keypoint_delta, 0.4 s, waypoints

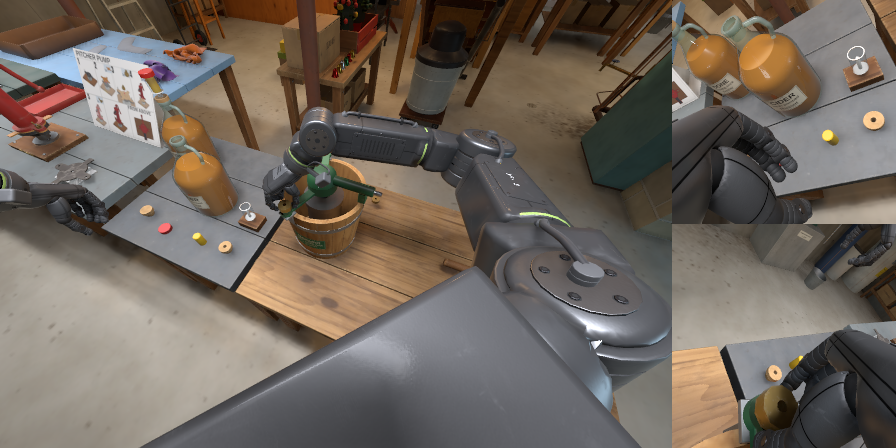R -123 422 333, 0 100 -1, -98 0 -20, 20, tips 12 16 105, 12 58 105, 6 38 58, -9 35 52, -18 34 47. L -491 378 253, 3 97 -23, 1 -23 -97, 23, tips 13 -21 105, 18 -56 106, 4 -57 106, -11 -57 103, -23 -59 92. Base. Camera 691, 0 83 56, 100 0 0

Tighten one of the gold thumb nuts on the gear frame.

R500500500495499498505499500t484504500i516496500m500500499r500500500l500500500 L500500500t500500500m499500500r500499500l500500500 B500500500
